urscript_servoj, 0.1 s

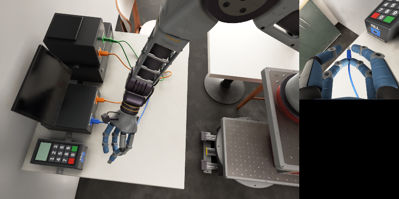R joints -2 58 105 98 50 -38, 818 210 88, 26 77 -58, 72 -56 -42, 20, tips 18 -23 147, 18 13 147, -18 7 146, -18 -8 146. Torso joints 511. Camera 712 311 759, 1 -41 -91, -99 -11 4
servoj([-0.0317, 1.0094, 1.8364, 1.7053, 0.8731, -0.6696])
rq_move(215)
set_thumb([0.018, -0.023, 0.147])
set_index([0.018, 0.013, 0.147])
set_middle([-0.018, 0.007, 0.146])
set_ring([-0.018, -0.008, 0.146])
set_torso([0.511])

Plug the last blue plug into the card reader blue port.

servoj([-0.0298, 1.0155, 1.8393, 1.7467, 0.8852, -0.5391])
rq_move(214)
set_index([0.018, 0.012, 0.146])
set_middle([-0.018, -0.042, 0.100])
set_ring([-0.018, 0.041, 0.101])
